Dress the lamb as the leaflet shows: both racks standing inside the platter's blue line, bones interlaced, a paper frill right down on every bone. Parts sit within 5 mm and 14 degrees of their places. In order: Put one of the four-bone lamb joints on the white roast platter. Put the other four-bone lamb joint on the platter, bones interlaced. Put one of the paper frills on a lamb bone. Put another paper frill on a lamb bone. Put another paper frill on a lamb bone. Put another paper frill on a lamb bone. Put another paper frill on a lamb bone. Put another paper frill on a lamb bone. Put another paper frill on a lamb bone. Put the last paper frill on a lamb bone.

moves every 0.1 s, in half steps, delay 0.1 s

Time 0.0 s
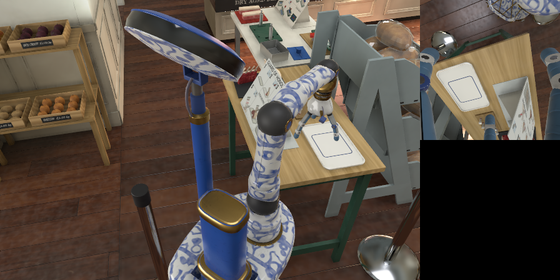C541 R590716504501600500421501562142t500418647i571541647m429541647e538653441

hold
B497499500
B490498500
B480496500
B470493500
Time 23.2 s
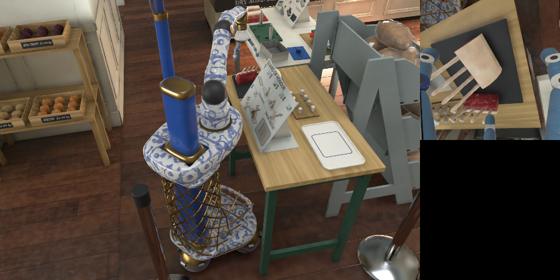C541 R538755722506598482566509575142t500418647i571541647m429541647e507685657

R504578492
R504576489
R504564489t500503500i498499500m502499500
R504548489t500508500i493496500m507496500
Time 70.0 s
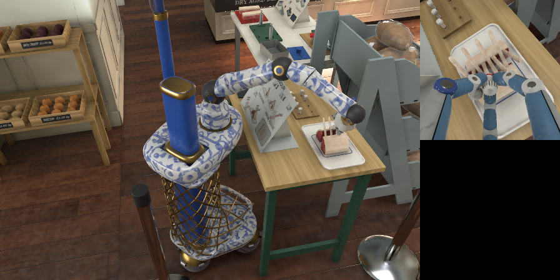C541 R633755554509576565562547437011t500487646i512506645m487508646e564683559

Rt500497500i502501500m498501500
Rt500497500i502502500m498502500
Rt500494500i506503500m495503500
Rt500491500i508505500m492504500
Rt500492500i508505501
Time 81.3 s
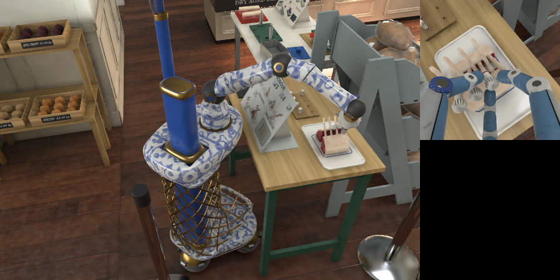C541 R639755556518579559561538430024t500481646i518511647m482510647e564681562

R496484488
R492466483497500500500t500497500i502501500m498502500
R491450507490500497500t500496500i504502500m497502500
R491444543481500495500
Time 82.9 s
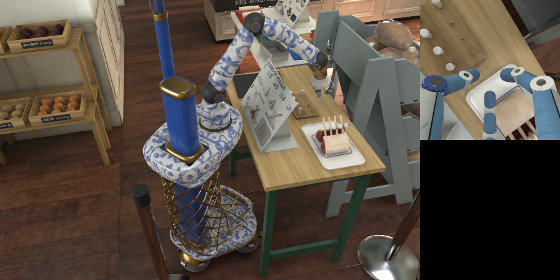C541 R625751613526591531562509422033t500475646i522513647m479512647e539654599

R476528598490498497500
R476530595490498497500
R477532597489500496500
R477534597489500496500
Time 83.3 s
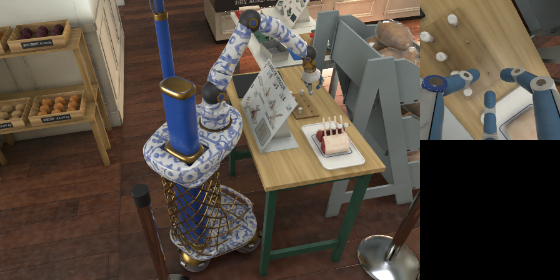C541 R619758634527593524563502422033t500475646i522513647m479512647e535655609

R478536594489500496500
R479540593486500496500
R480542587486500496500
R484544579485500494500
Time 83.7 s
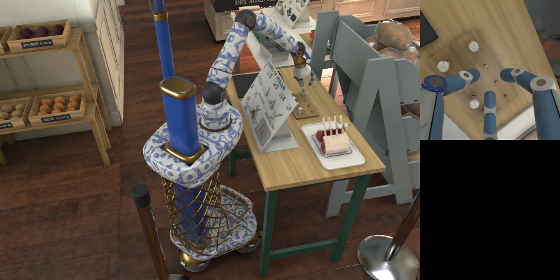C541 R615766655530594515563493423033t500475646i522513647m479512647e532661625

R490540559487500493500
R496532537489500496500
R500518516493500498500
hold
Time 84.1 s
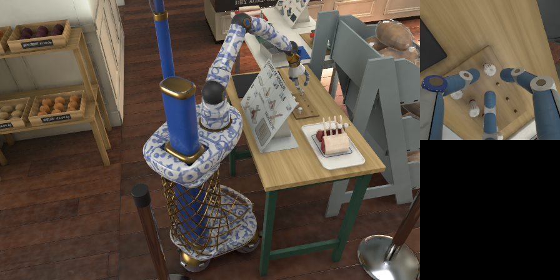C541 R613774666533594506562483424033t500475646i522513647m479512647e528670639

hold
hold
hold
hold
R506516501
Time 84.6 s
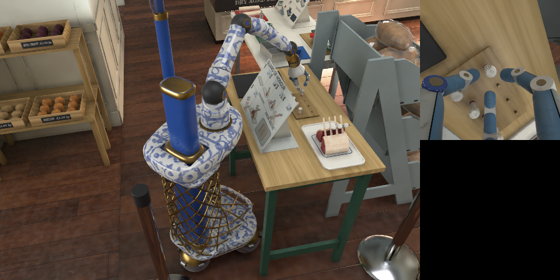C541 R613774666533594506562483424033t500475646i522513647m479512647e528671640

R511534501t500502500i498499500m503499500
R512540503t500508500i493496500m507496500
R511532501t500511500i490494500m510494500
R507516499t500503499i496498498m504497498
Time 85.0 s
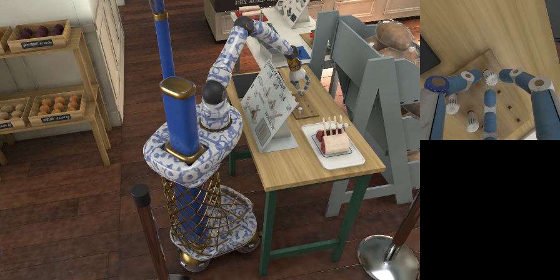C541 R615781666533594506562483424025t500479646i518511647m482511647e531675641

R503506500t500501500i499499500m502499500
Rt500502500i497498499m503498499
Rt500506499i493496498m507496498
hold
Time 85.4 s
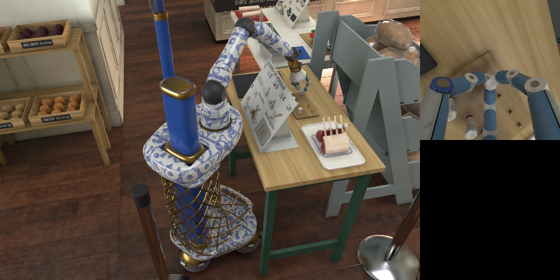C541 R616782667533594506562483424017t500483647i515509646m486508647e532676642

hold
hold
R500474500
R500450497503500500500
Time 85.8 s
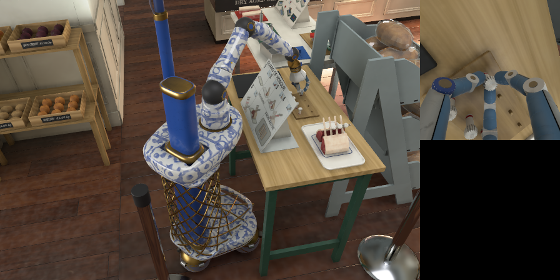C541 R616782666533594506562483424015t500484647i514508646m487507646e532676642

R500446484508500501500
R507454467512502503500
R517456441517502505500
R524454420518500506500
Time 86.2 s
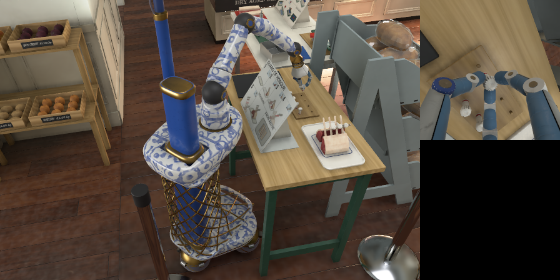C541 R617771662532594512562489422015t500484647i514508646m487507646e531669635

R525454406517500505500
R527458402517500505500
R527462399514500504500
R529464398512500503500
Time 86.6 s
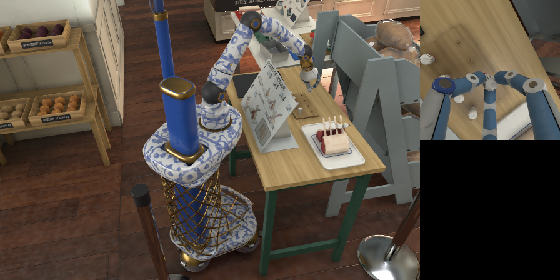C541 R623761642530592524562501422015t500484647i514508646m487507646e537659617

R527466399512500503500
R527470399512500503500
R529472398512500503500
R529472398512500503500
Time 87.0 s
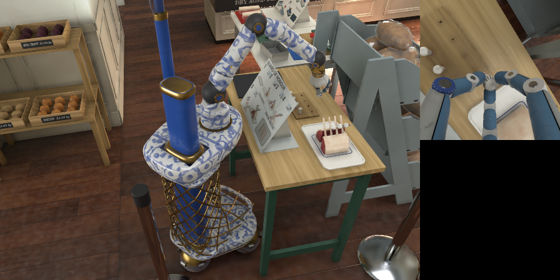C541 R628754620528590533562509422015t500484647i514508646m487507646e541656602

R531474397510500503500
R531476397510500503500
R528478396512500503500
R529478395512500503500
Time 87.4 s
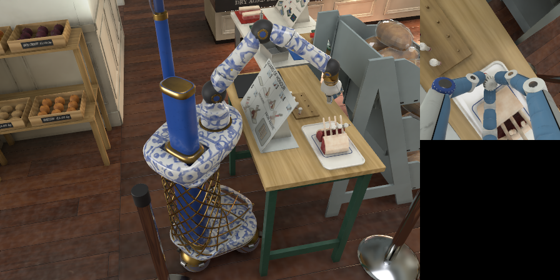C541 R635749598526588540562517423015t500484647i514508646m487507646e546658591

R529482395511500501500
R529484395513500500500
R529486395516500500500
R529492395517500502500
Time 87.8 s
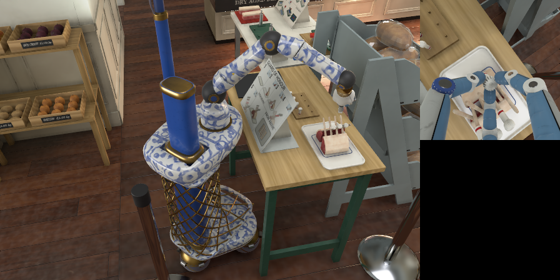C541 R641744575525584548562525425015t500484647i514508646m487507646e554665578

R529500398518500504500
R527508405520500502500
R519518431521502501500
R511526459520502502500
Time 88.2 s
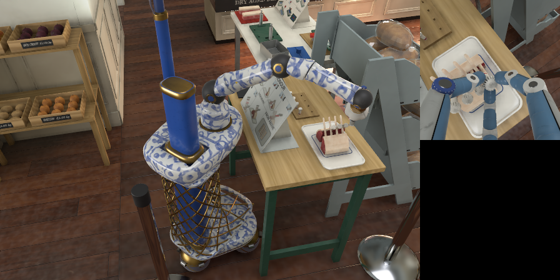C541 R646744554522578559561536429015t500484647i514508646m487507646e563681560

R505518483513500500500
R502508496
hold
hold
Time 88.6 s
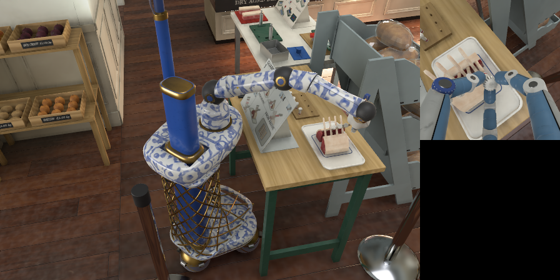C541 R647748550522573565561542432015t500484647i514508646m487507646e565690552

R500504503502504496500
R498508507505506493500t500504498i496496498m505498498
R495510509505506493500
R496512508503504495500
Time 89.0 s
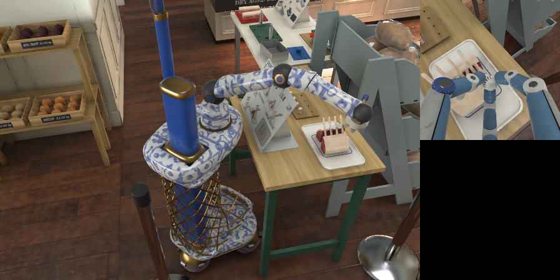C541 R647749551526571566560541432015t500484646i514508646m487508646e564688553

R497512510e500492513
R499514511
R498514514
R497516512
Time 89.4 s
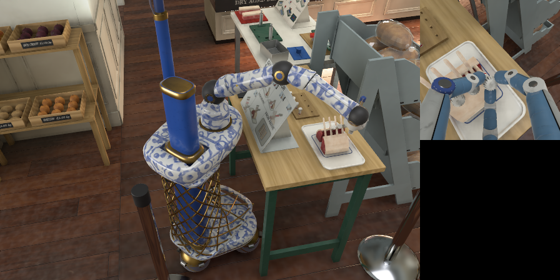C541 R647752554528569566560541431015t500484646i514507646m487508646e564686555

R497516512i494498497m504497497
R497514512
R498508507
hold
